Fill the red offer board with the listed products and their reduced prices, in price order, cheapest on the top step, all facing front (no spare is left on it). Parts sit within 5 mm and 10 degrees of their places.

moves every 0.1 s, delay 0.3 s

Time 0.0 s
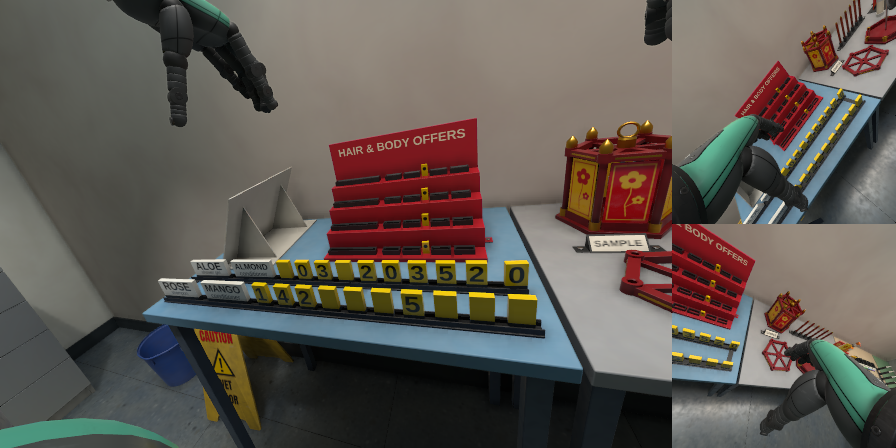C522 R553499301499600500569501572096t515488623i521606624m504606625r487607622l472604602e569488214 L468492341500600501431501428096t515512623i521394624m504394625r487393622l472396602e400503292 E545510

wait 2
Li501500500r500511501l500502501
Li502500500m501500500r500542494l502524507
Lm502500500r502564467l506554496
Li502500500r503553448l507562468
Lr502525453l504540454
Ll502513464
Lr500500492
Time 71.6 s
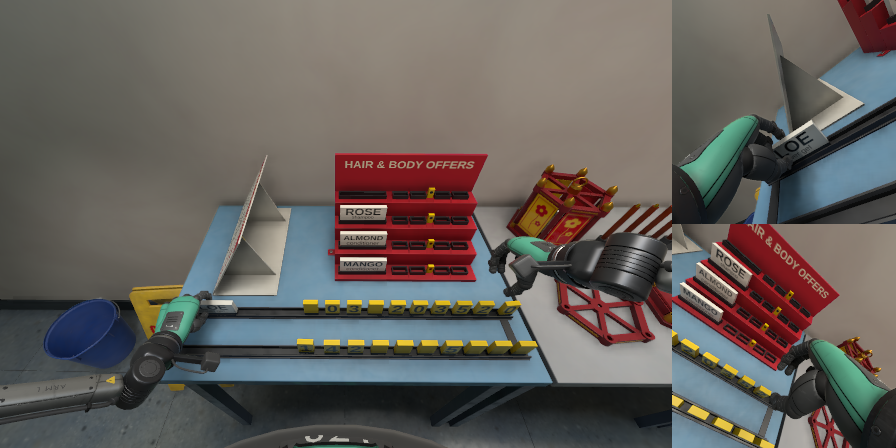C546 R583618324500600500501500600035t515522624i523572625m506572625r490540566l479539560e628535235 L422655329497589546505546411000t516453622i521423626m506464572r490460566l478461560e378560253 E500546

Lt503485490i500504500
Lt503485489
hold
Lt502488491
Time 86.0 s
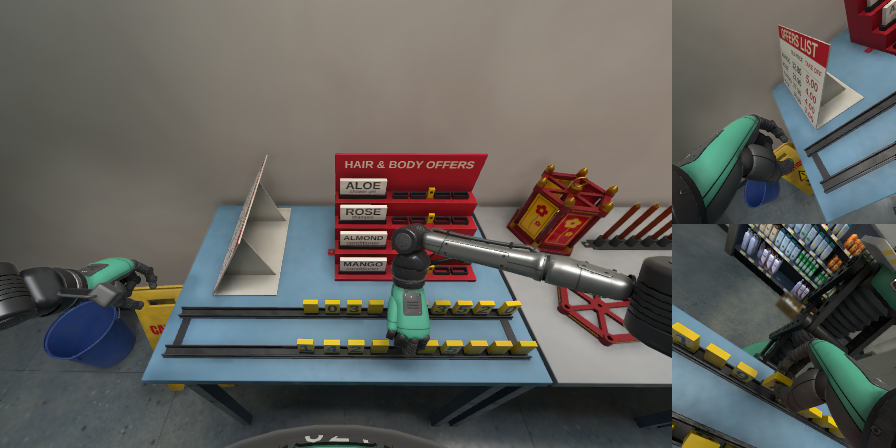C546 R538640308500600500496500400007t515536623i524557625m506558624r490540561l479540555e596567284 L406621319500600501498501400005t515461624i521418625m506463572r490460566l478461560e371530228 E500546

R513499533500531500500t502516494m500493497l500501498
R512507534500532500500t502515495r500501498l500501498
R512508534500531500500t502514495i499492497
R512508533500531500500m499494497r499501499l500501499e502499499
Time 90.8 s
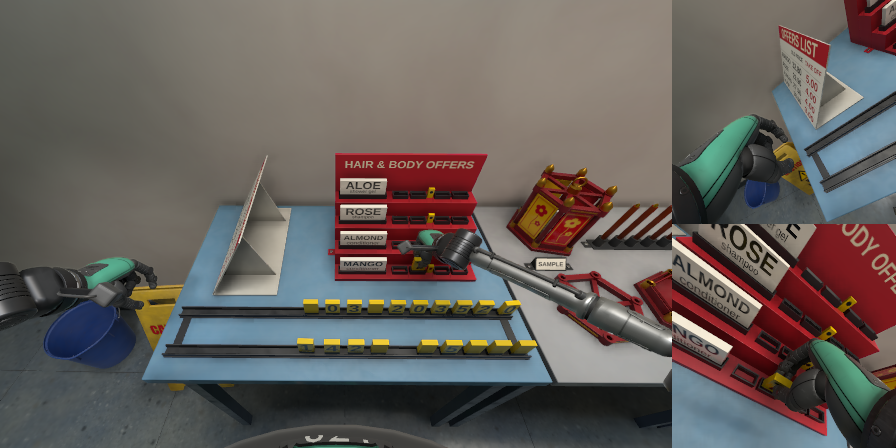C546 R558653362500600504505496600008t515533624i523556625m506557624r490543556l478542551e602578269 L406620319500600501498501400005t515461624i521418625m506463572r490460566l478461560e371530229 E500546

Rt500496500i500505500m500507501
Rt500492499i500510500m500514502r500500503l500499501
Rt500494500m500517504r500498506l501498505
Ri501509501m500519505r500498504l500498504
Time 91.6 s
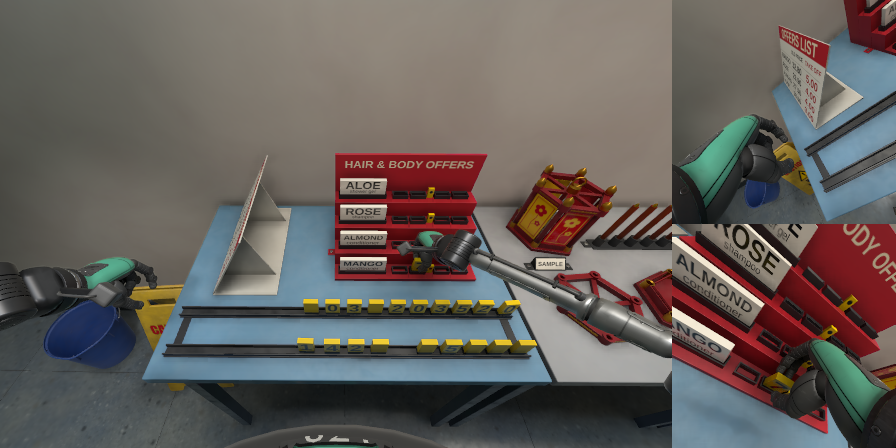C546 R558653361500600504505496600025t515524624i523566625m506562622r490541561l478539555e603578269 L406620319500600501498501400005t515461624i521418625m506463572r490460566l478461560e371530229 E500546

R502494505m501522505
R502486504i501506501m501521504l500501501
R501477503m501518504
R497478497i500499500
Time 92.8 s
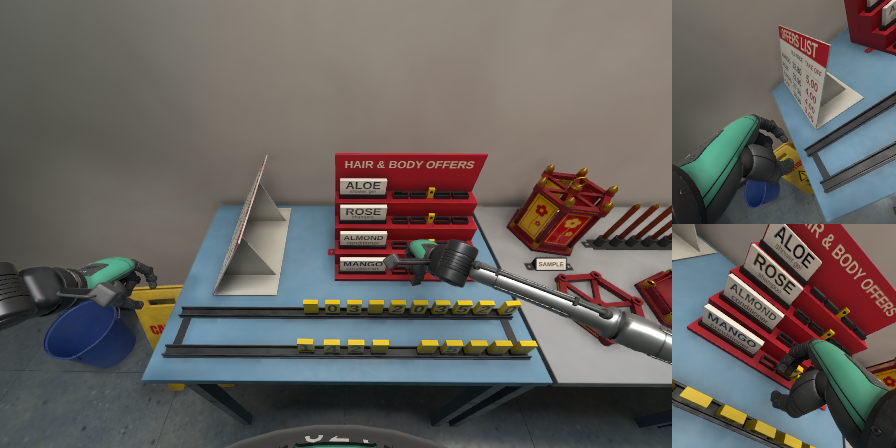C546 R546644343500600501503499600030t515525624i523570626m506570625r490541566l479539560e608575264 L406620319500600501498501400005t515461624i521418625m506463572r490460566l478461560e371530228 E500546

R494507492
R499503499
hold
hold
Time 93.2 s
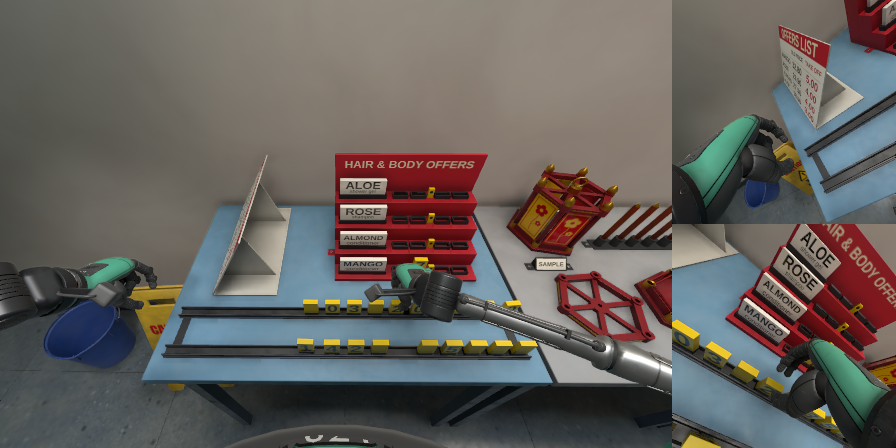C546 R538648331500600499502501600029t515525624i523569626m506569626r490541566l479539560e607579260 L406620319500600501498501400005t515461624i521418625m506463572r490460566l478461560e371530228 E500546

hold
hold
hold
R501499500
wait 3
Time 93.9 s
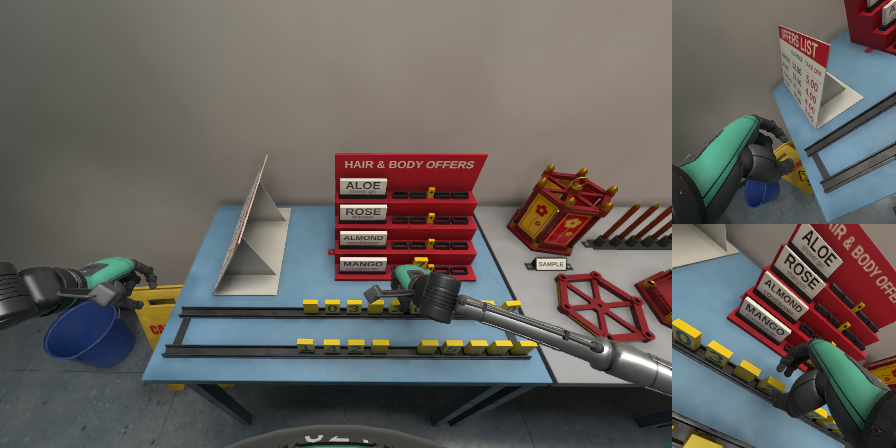C546 R538649331500600499502501600029t515525624i523569626m506569626r490541566l479539560e606579260 L406620319500600501498501400005t515461624i521418625m506463572r490460566l478461560e371530228 E500546

R500510500t500503501i500494500m500495500
R501519501t500509501i500489500m500489500
R500518501t500511500i500494500m500489500
R501510501t500506499i500493499m500494499
R500504500t500503499i500497499e499499502
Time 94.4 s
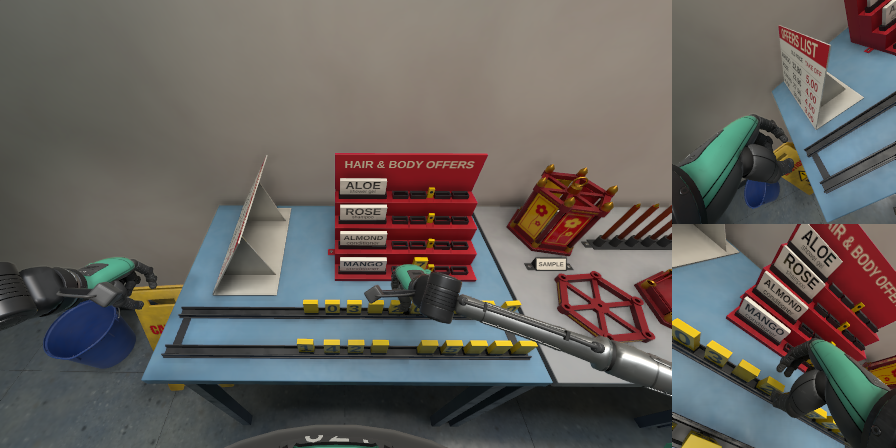C546 R538650331500600499502501600028t515525624i523568626m506568626r490541566l479539560e606580260 L406620319500600501498501400005t515461624i521418625m506463572r490460566l478461560e371530228 E500546

Rt501508497i499494498m500497498r500500499l500500499
Rt501515495i499492497m500493497r500500497l501500497
Rt502522492i498489496m499490496
R500498500i498489496r500500497l501501497
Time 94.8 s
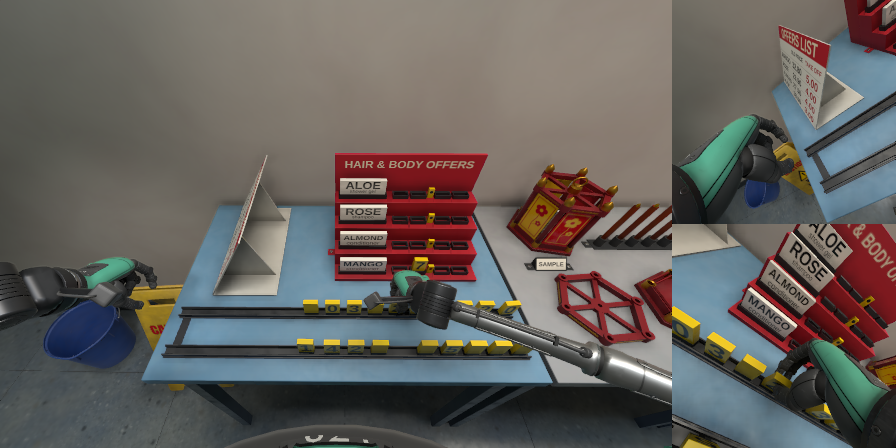C546 R538655331500600499502501600010t515534624i524559625m506559625r490541566l479539560e605581260 L406620319500600501498501400005t515461624i521418625m506463572r490460566l478461560e371530228 E500546

R500495500r500500497l501501497
R500486500t502518493
R501477503t502516494i499490497m500492496r500500497l500500498
R504474517t502515494i499491497r500500497l500500498
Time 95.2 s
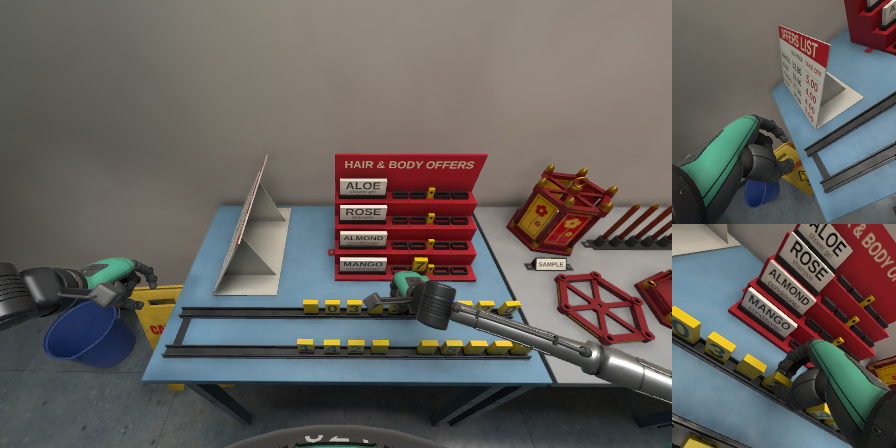C546 R538655331500600499502501600007t515536624i523558625m506558625r490540562l479539556e605581260 L406621319500600501498501400005t515461624i521418625m506463572r490460566l478461560e371530228 E500546

R508477534501500500500t502514495i499492497m500493497l500500498
R511489548502501500500t501513495m500494497r500501497l500501498
R513501553503501500500t501512496i498493498e487499521
R512508551i499494498
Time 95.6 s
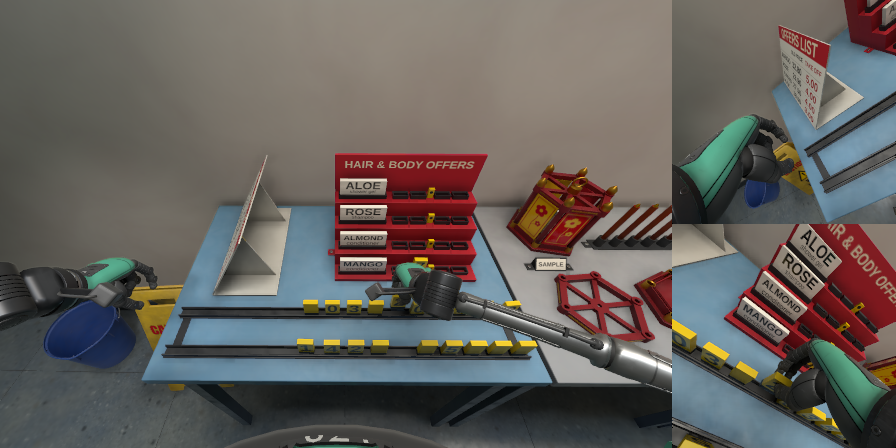C546 R539648334500600499502501600007t515536624i524557625m506558625r490540559l479540554e606578261 L406621319500600501498501400005t515461624i521418625m506463572r490460566l478461560e371530228 E500546

R511507544502501500500r499501499l500501499
R507504527
R503502512502500500500
hold
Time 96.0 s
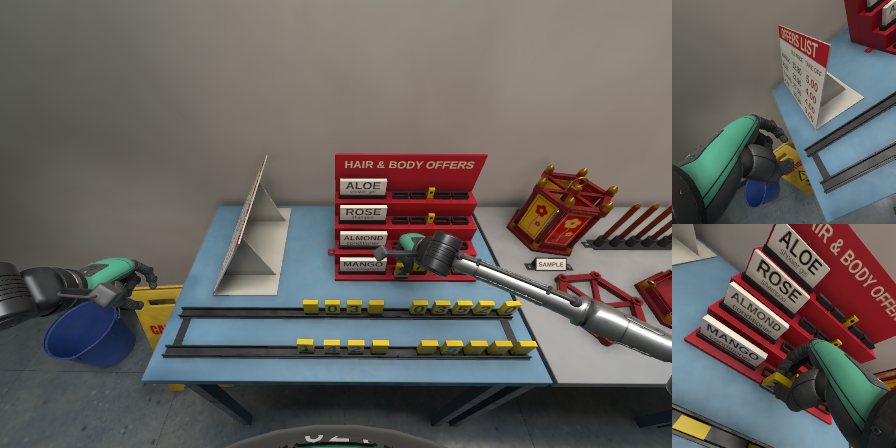C546 R544647356500600502503498600007t515536624i524557625m506558625r490541557l479541552e600578271 L406621319500600501498501400005t515461624i521418625m506463572r490460566l478461560e371530228 E500546

hold
Rr500501499
hold
hold
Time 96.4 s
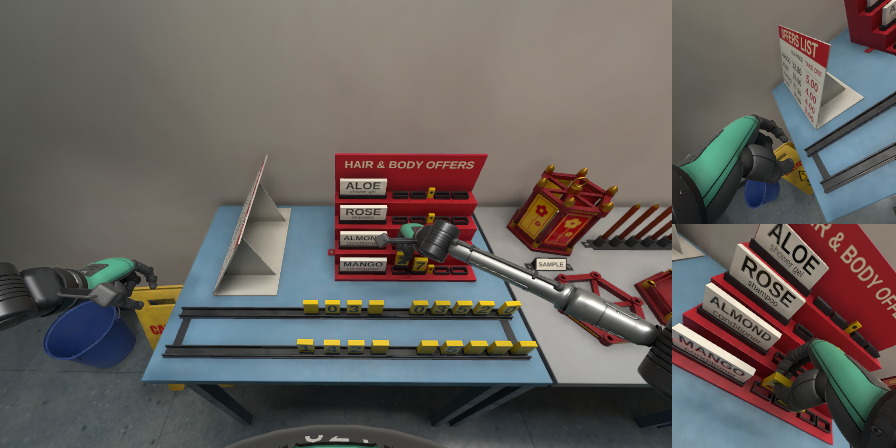C546 R545647362500600504503496600007t515535624i524557625m506558625r490542556l478541551e599578272 L406621319500600501498501400005t515461624i521418625m506463572r490460566l478461560e371530228 E500546

R500504499
R500508498
R500510498
R500509499
R500509500499500500500
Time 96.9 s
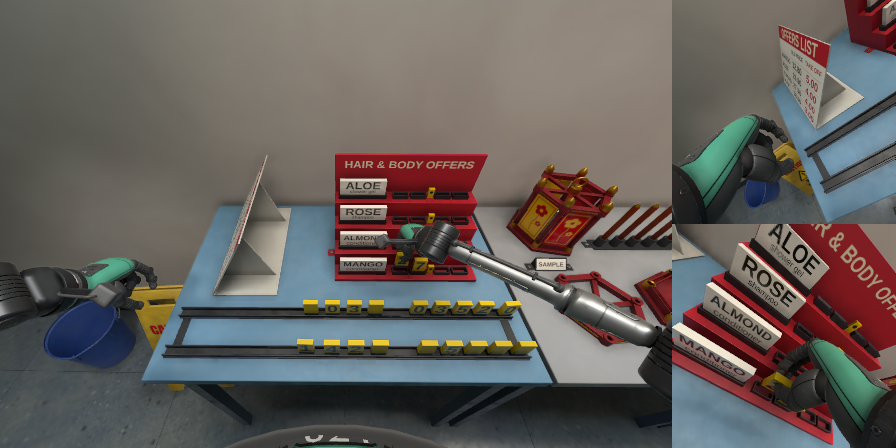C546 R545648362500600504503496600007t515535624i524557625m506558625r490543556l478541551e598579272 L406621319500600501498501400005t515461624i521418625m506463572r490460566l478461560e371530228 E500546

R500509501498499501500
R500506501t502511497
R501504501499499500500
Rt502513496m500496498
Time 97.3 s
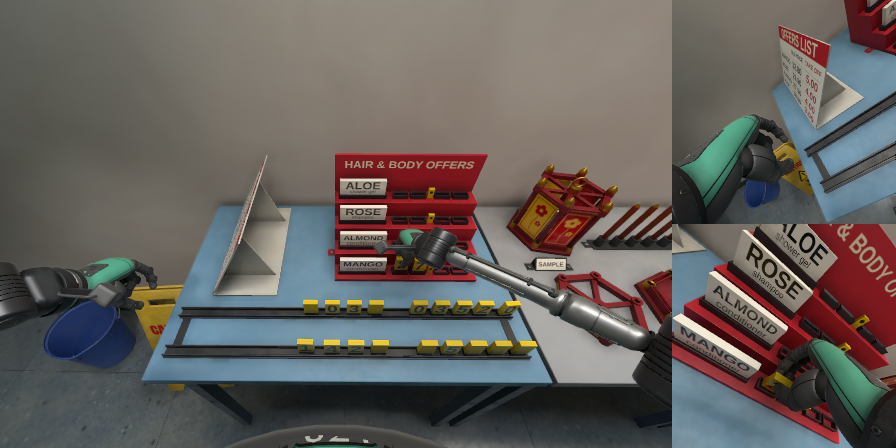C546 R545653361500600503503497600007t515535624i524557625m506558625r490543556l478541551e597580272 L406621319500600501498501400005t515461624i521418625m506463572r490460566l478461560e371530228 E500546

R501504500
hold
hold
Rt501507498i499497499m500498499
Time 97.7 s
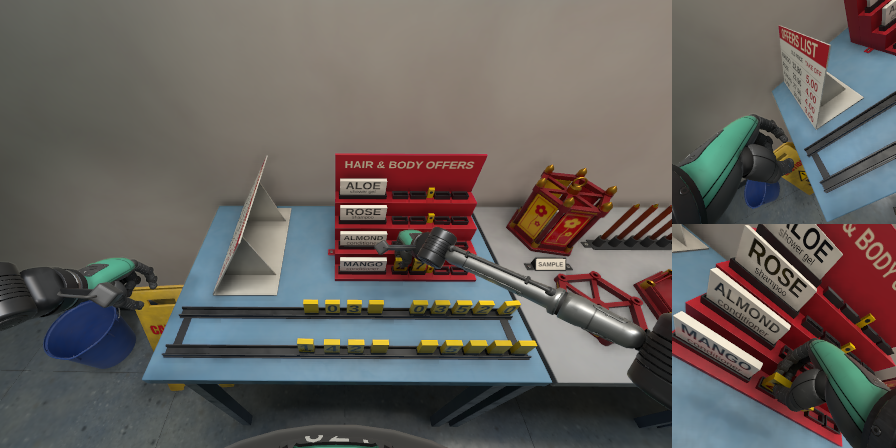C546 R545653362500600503502497600007t516535624i524557625m506556624r490543556l478541551e597580273 L406621319500600501498501400005t515461624i521418625m506463572r490460566l478461560e371530229 E500546

Rt499500500i499500500m500501500
Rt500499500i500501500
Rt500499500i500502500m500502500
Rt500499500i501503500m500503501
Rt500498500i500503500m500505501
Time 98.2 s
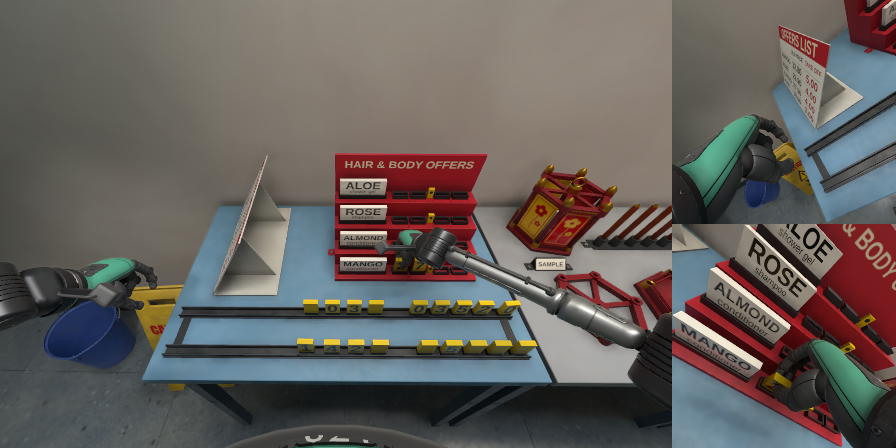C546 R545653362500600503502497600009t515533624i523557625m506556624r490543556l478541551e597580273 L406621319500600501498501400005t515461624i521418625m506463572r490460566l478461560e371530229 E500546

Rt500492499i500509500m500513501r500500503l500500502
R501503500t500491499m500516502r500499503l500499503
Rt500494500i500507500m500518503r500498507l501498506
Ri500506501m500518505r500499504l501498505
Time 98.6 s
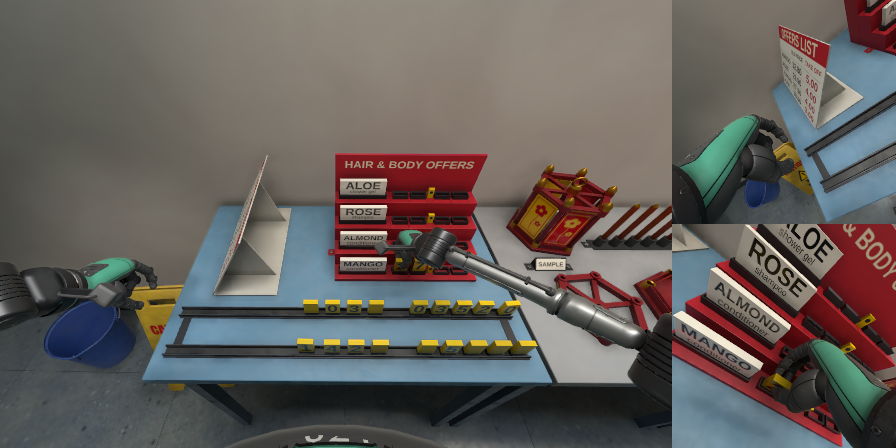C546 R545653362500600503502497600013t515531625i524560625m506556623r490543556l478541551e597580273 L406621319500600501498501400005t515461624i521418625m506463572r490460566l478461560e371530229 E500546

Rt500501501i500506501m500518505l500500503
Rt500501500i500506501m500518505r500500502l500500502
R502500504m501519505r500500502l500500502
R502496504m501520505l501499503
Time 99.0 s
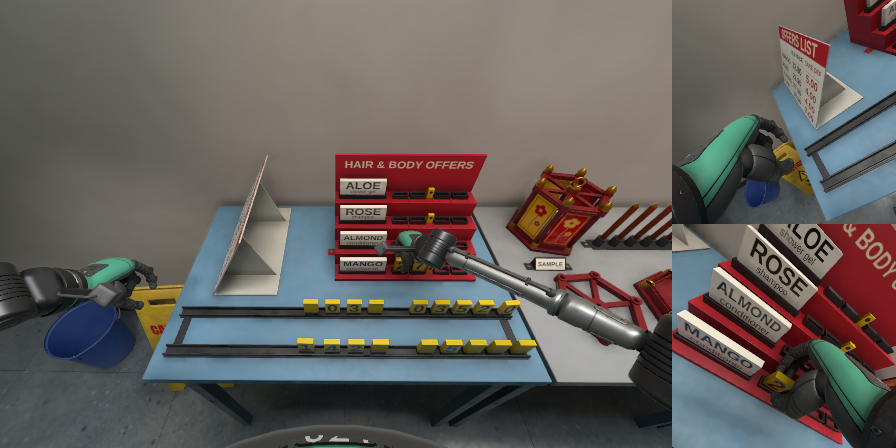C546 R545653361500600502502498600026t515524624i523566625m506563622r490541562l479539557e597580273 L406621319500600501498501400005t515461624i521418625m506463572r490460566l478461560e371530229 E500546

R502489503i501505501m501519505r500500502l501500501
R501480503m501517504l501500501
R502477501499497500500i500499500
R504484496499493500500m500497499r500499501
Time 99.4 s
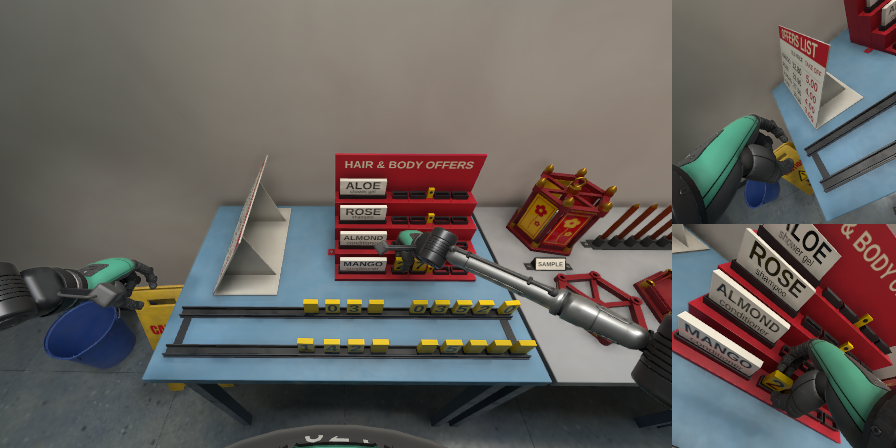C546 R545652361500600502502498600030t515525624i523570625m506569625r490541564l479539559e597580272 L406621319500600501498501400005t515461624i521418625m506463572r490460566l478461560e371530229 E500546

R509492490500484500500i500497500m499488498
R514497483500473500500m499486497e526477490
R517499479499466500500
R519499478499464500500m500496499
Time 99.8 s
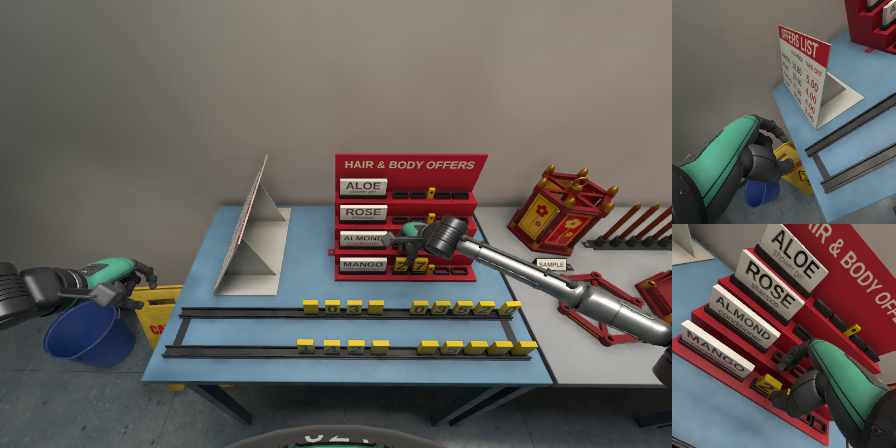C546 R547645359500600501495499600036t515525624i524571626m507581627r490540566l479539560e601577271 L406621319500600501498501400005t515461624i521418625m506463572r490460566l478461560e371530228 E500546

R518500478499464500500
R518500480500466500500
R518500481500467500500
R518499480499465500500
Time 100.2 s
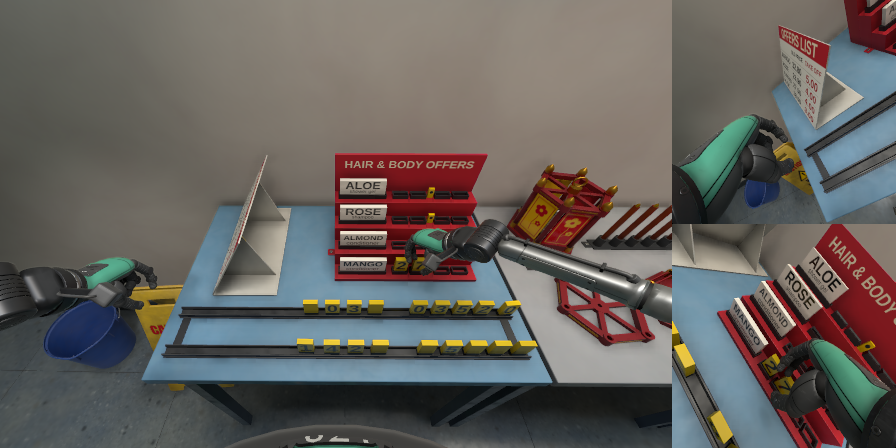C546 R554644350500600500445500583030t515524624i524569626m506569625r490540566l479539560e613564266 L406620319500600501498501400005t515461624i521418625m506463572r490460566l478461560e371530228 E500546

R519499478499463500500
R518500477500463501500
R519500478500463501500e499500502
R519500477499462500500
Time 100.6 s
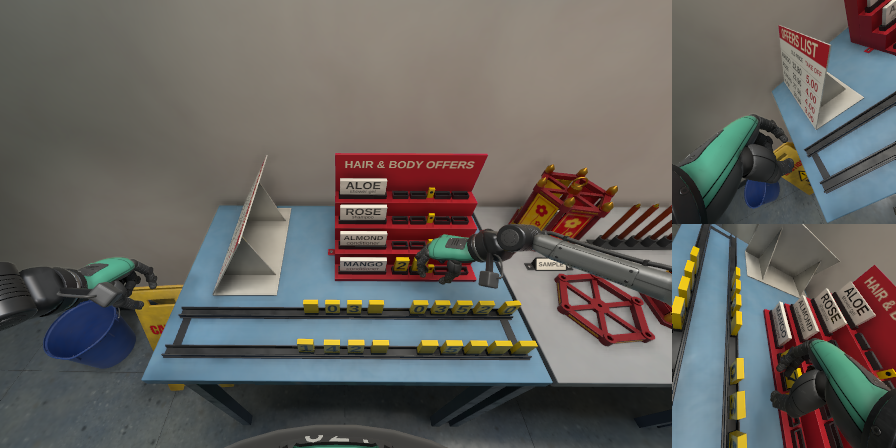C546 R562644342500600500412500547030t515525624i524569626m506569625r490540566l479539560e616561264 L406621319500600501498501400005t515461624i521418625m506463572r490460566l478461560e371530228 E500546

R519499478499462500500
R518500477499462500500
R518500477499463499500
R519500478499463499500
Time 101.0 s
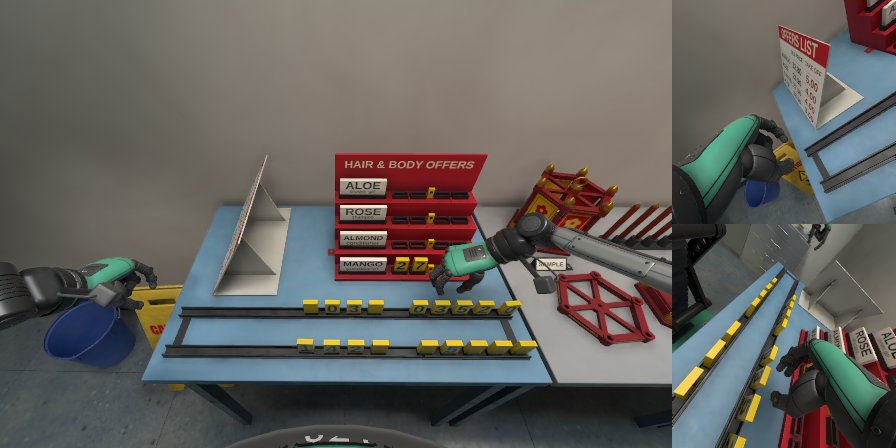C546 R570644332499600500400499496030t515525624i524569626m506569625r490540566l479539560e615562265 L406621319500600501498501400005t515461624i521418625m506463572r490460566l478461560e371530228 E500546

R519500478499462499500
R519501477499462499500e498496506
R519500477500463499500
R520500477500463499500
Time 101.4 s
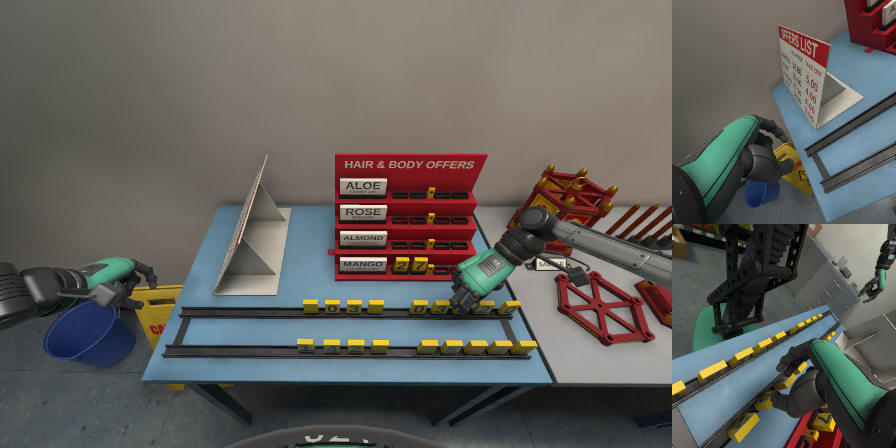C546 R577644323500600500416500446030t515525624i524569626m506569625r490540566l479539560e613562267 L406621319500600501498501400005t515461624i521418625m506463572r490460566l478461560e371530228 E500546

R519500477499462499500
R519500477499462499500e503492499
R518502479499465499500e504491497 Le501503499
R515508483500471499500
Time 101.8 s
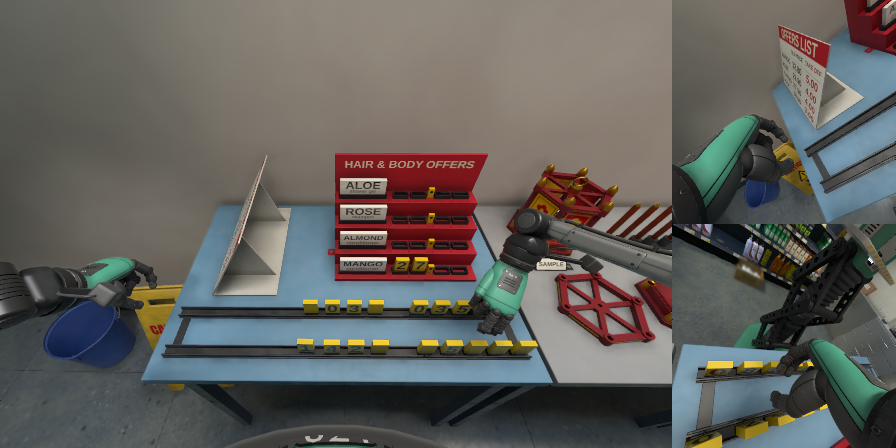C546 R585644314500600500455500411030t515525624i524569626m506569625r490540566l479539560e614560267 L406620319500600501498501400005t515461624i521418625m506463572r490460566l478461560e371530228 E500546

R510514487499479500500
R505511493499490500500
R502505498
hold
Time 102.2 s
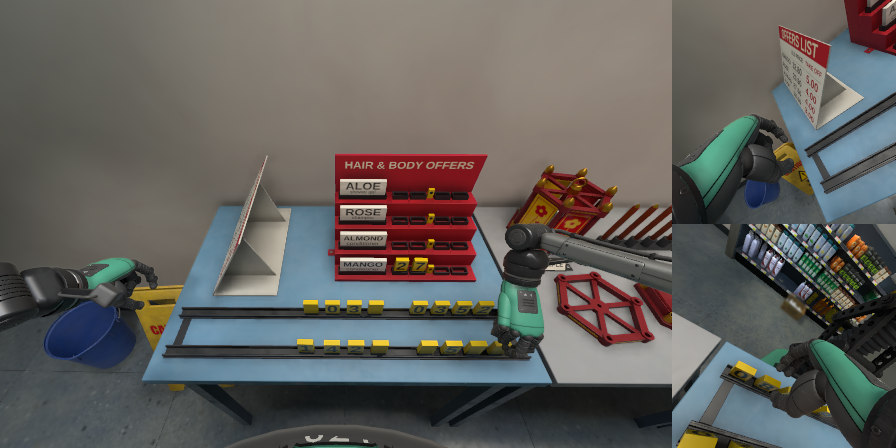C546 R591647307500600500493500400030t515525624i524569626m506569625r490540566l479539560e616558266 L406621319500600501498501400005t515461624i521418625m506463572r490460566l478461560e371531228 E500546

R500500500
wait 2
R498510500501500500500t500503500i500494499m500496500
R497519500t500508500i500493499m500491500
R498518500t500511500m500489500
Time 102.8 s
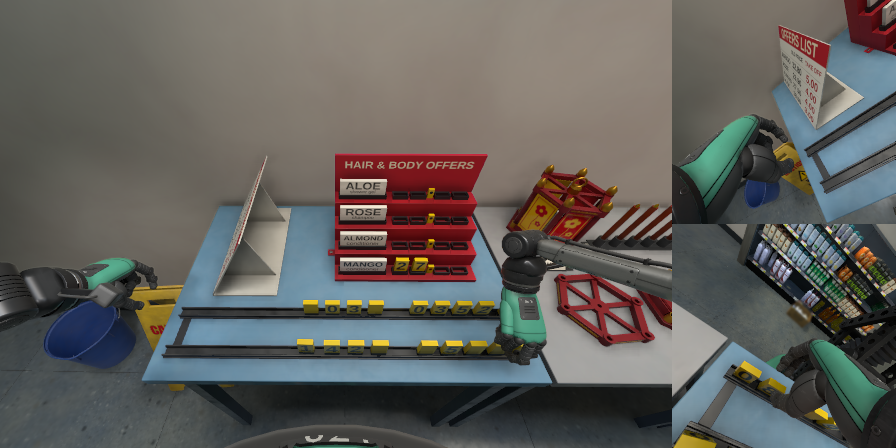C546 R591649306500600499498499400030t515525624i524569626m506569625r490540566l479539560e615559266 L406621319500600501498501400005t515461624i521418625m506463572r490460566l478461560e371531228 E500546

R499510501i500495500m500495500
R500504500t500503500i500496500m500496500
R500501500t500502500i500496500
Rt500503499i499499500m500498499
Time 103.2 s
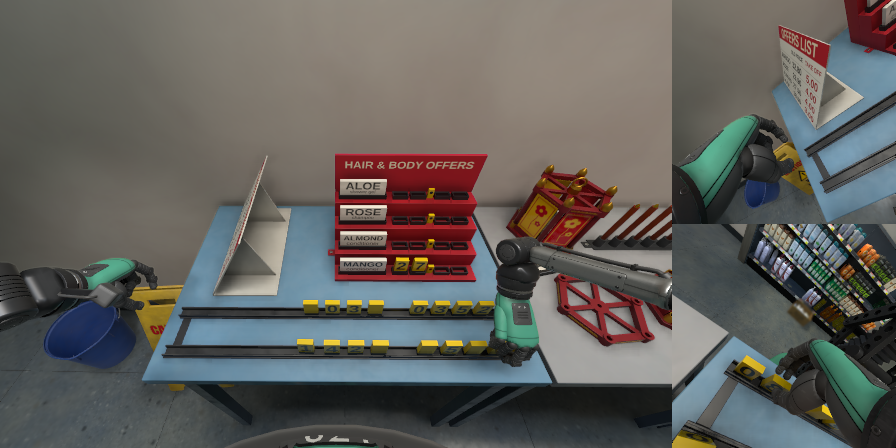C546 R591654306500600500498500400017t515531624i524563625m506562625r490540566l479539560e613562267 L406621319500600501498501400005t515461624i521418625m506463572r490460566l478461560e371531228 E500546

Rt501512496i499496498m500495497r500501498l500500498
R500498500t502519493i498493497m500492496r500500497
R500496500i499492497m499491496l501500497
R500488500t502518493i498491497m499491496r500500497
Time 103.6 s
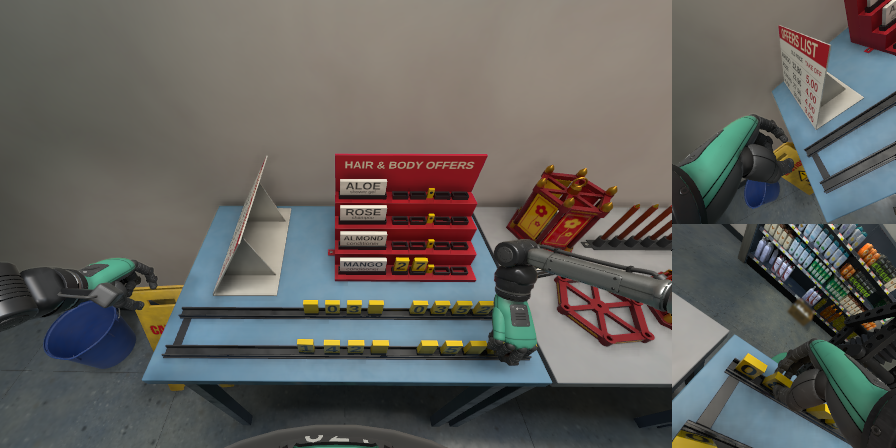C546 R591655306500600500498500400010t515534624i524559625m506559625r490540566l479539560e613562268 L406621319500600501498501400005t515461624i521418625m506463572r490460566l478461560e371531228 E500546

R500478500r500500497l501500497
R500461501t501519493i498490497m500490496
R500450503500503500500r500500497l500500498
R497454512500512500500t501518493l500500498
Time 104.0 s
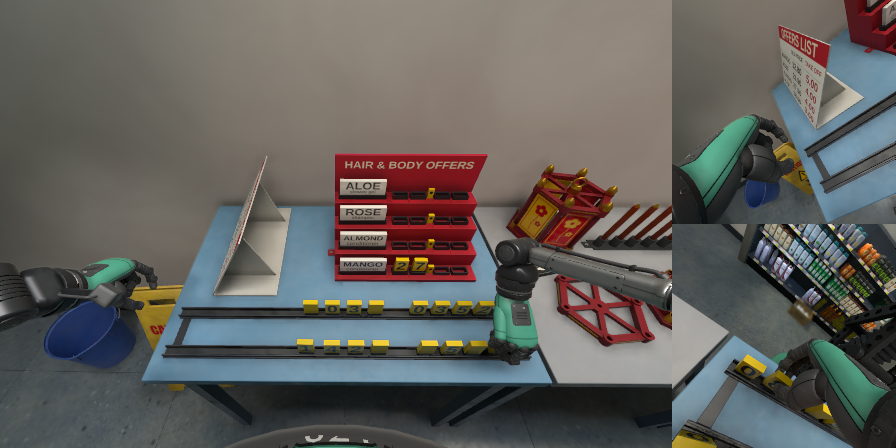C546 R591652306500600501498501400007t516537623i523559625m506558625r490540562l479539557e615560266 L406621319500600501498501400005t515461624i521418625m506463572r490460566l478461560e371531228 E500546

R494468522499522500500t501517494i499491497m499491496r500501497l500500498
R491486531499528501500t501515494i499493497m499492496l500501498
R490499534499531501500t501513495l500501498e488505519
R489506534499532500500t500512496i499494498m500493497r499501498
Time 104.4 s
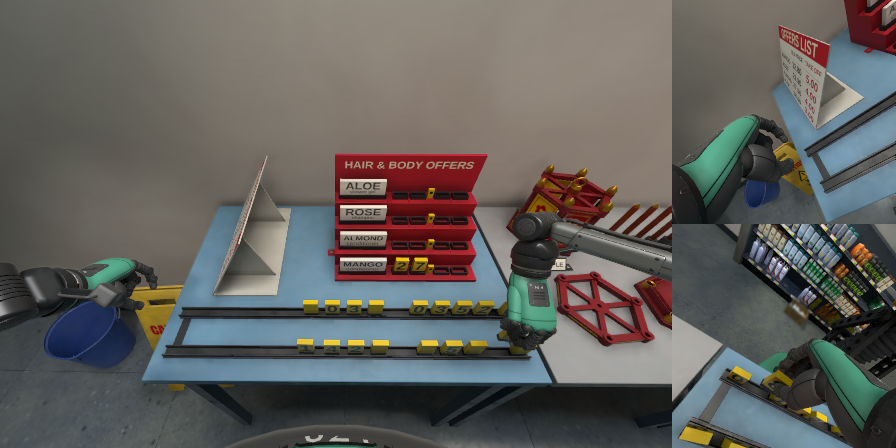C546 R590636308500600501491501400007t515537624i523559625m507558625r490540560l479539554e618555264 L406621319500600501498501400005t515461624i521418625m506463572r490460566l478461560e371531228 E500546

R490508534500532500500l500501499
R490508534500531500500t501514495r500501499
R490508533500531500500r500502499l500501499
R490508533501532500500
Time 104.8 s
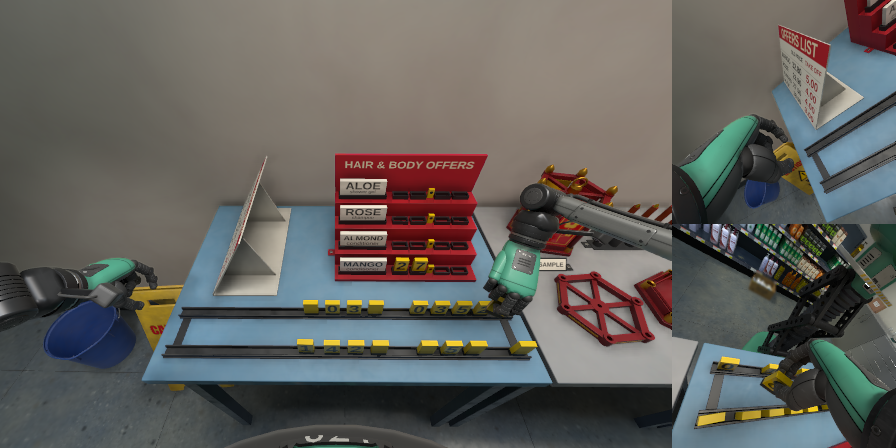C546 R586634323500600499445499416007t515536624i523559625m506558625r490541557l479540552e612558272 L406621319500600501498501400005t515461624i521418625m506463572r490460566l478461560e371531227 E500546

R491508532501533500500
R491508530501533500500t500513496
R492507528501534500500e499502501
R493506526501535500500
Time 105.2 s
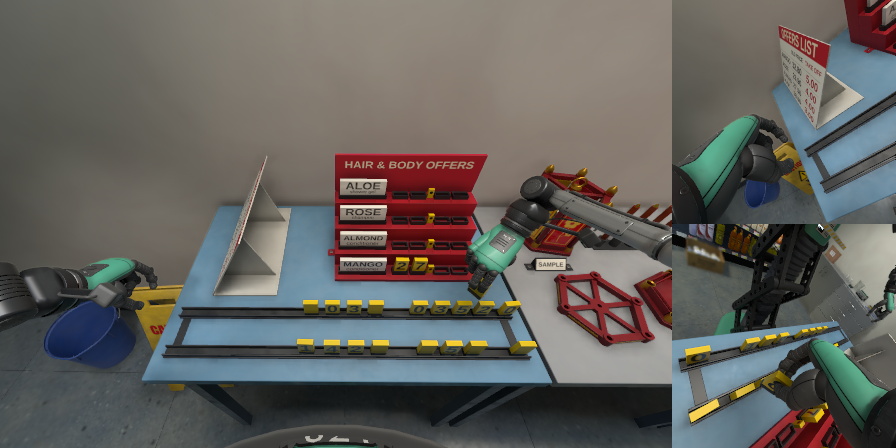C546 R582637335500600499417499444007t515537624i523559625m507558625r490543556l478542551e607561276 L406621319500600501498501400005t515461624i521418625m506463572r490460566l478461560e371531228 E500546

R494505523501535500500
R494505520501536500500t500512496i500495498m499494497
R495505517501537500500t500511496
R496503515501537501500t500510496
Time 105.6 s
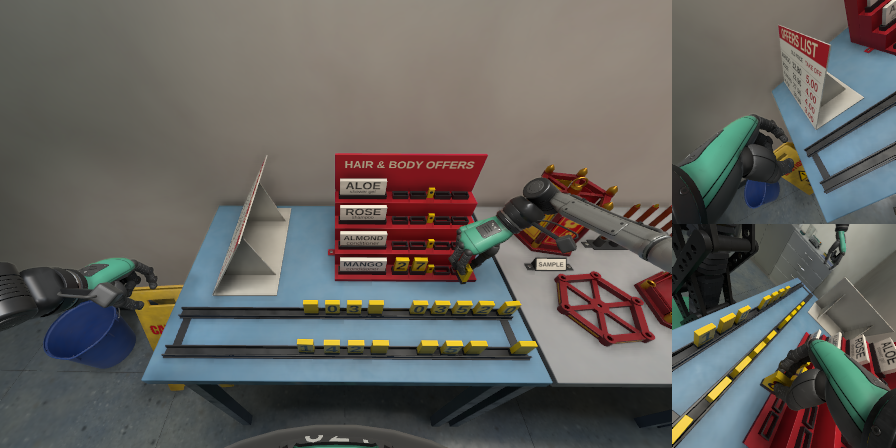C546 R579639347500600498401499490007t515537624i523559625m507558625r490543556l478542551e606562277 L406621319500600501498501400005t515461624i521418625m506463572r490460566l478461560e371531227 E500546

R496502512501538500500e514493485
R498502509501538500500t500512496e515489486
R498502506501538500500t501515495i499494498m500493497
R498502504501535500500t501517494i499493498m500492497
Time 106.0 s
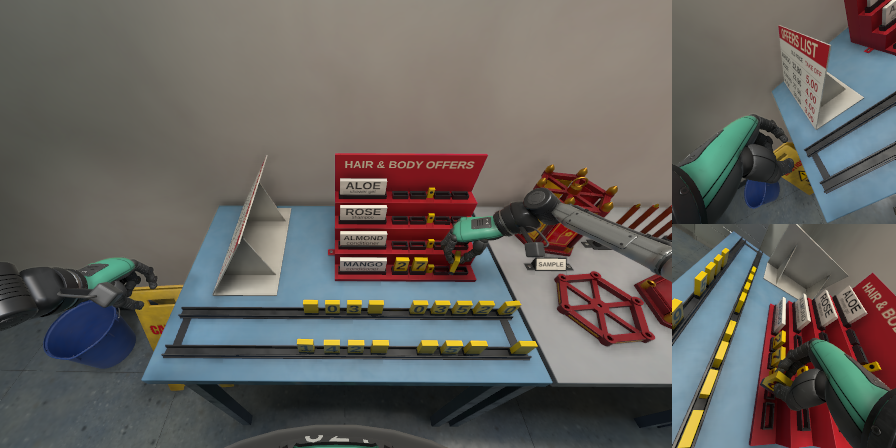C546 R576642356499600499412499547007t515536624i524559625m506558625r490543556l478542551e611562271 L406621319500600501498501400005t515461624i521418625m506463572r490460566l478461560e371531228 E500546

R497500504501531500500m499491496
R497500504501530501500e502503494
R498501504500532501500t501515495m499491496e498515493
R499503505500532500500
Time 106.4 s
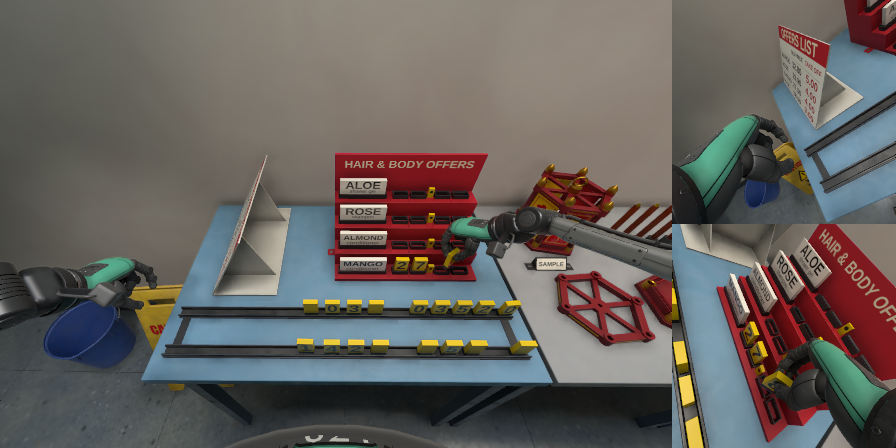C546 R576642358499600500442500582007t515537624i524559625m507558625r490543556l478542551e614558268 L406620319500600501498501400005t515461624i521418625m506463572r490460566l478461560e371531227 E500546

R500508505501528500500t500514495m500492496
R500512504501521500500t500513495i499494498m500493497
R500511502501512500500t500513496i499495498
R500506501500504499500t500512496
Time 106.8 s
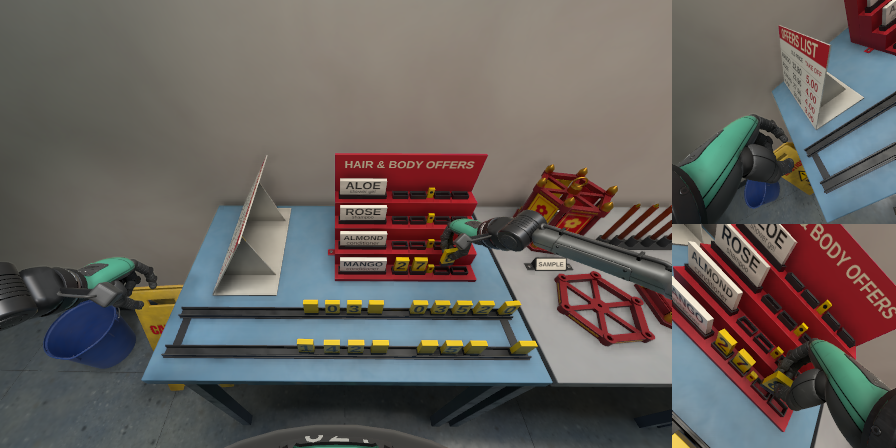C546 R575643360499600500482500598007t515537624i524559625m506558625r490543556l478542551e614562266 L406621319500600501498501400005t515461624i521418625m506463572r490460566l478461560e371531228 E500546

hold
hold
R501501499t501511496i499496499
R501506499
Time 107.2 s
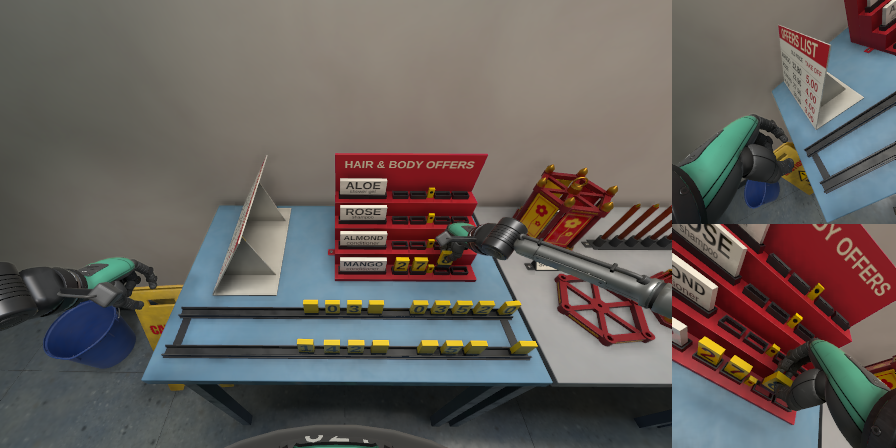C546 R575647361499600501502499600007t515536624i524559625m506558625r490543556l478542551e612566266 L406621319500600501498501400005t515461624i521418625m506463572r490460566l478461560e371531227 E500546

R501511499
R500512499
R500510499
R500509499502499500500t500512496i499494498
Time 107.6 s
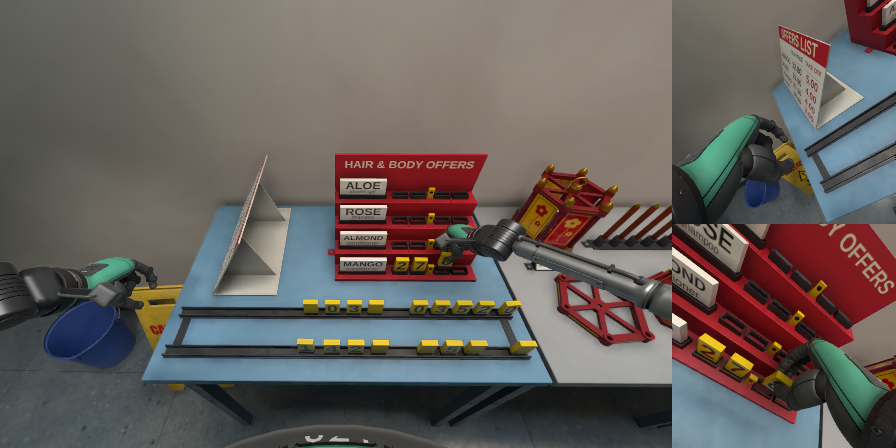C546 R575649361500600501502499600007t515536624i524559625m506558625r490543556l478542551e611567267 L406621319500600501498501400005t515461624i521418625m506463572r490460566l478461560e371531228 E500546

R499509498503499499500
R499507498502499498500
R499508498501499498500
hold
